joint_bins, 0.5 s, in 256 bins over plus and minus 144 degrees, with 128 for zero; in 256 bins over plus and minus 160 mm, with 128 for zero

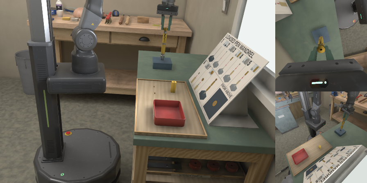R joints -12 21 84 0 76 126, 507 25 1068, 0 -1 -100, -91 42 0, 26. Torso joints 429. Camera 110 -1314 1346, 17 88 -44, 98 -16 6

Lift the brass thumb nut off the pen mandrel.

128 128 128 128 128 83 1 128
